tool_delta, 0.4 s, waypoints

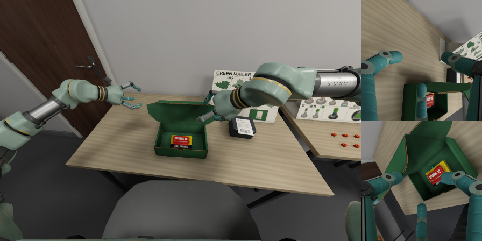R 106 315 352, -36 78 51, 10 58 -81, 68, tips 0 -42 146, 37 21 145, -36 21 145. L -230 364 524, 59 54 60, 37 -84 39, 70, tips 0 43 145, 37 -21 146, -37 -22 145. Base. Head 1 45. Camera 1375, 0 71 70, 100 0 0

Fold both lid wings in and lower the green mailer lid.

R596492484513489474502t500499500i501500500m499500500 L500500500500500500501t500500500i500500500m500500500 B500500500 E500500
